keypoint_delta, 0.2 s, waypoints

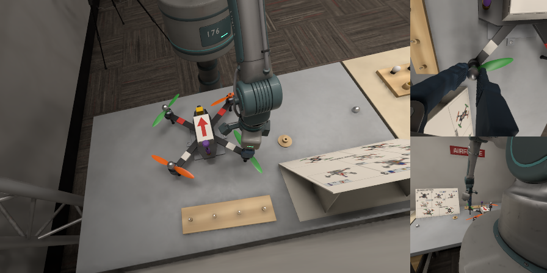R 67 568 249, 0 100 0, 16 0 99, 22. Base. Camera 684, -11 89 45, 99 12 0

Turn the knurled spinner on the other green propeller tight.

R505500499494499524506499471
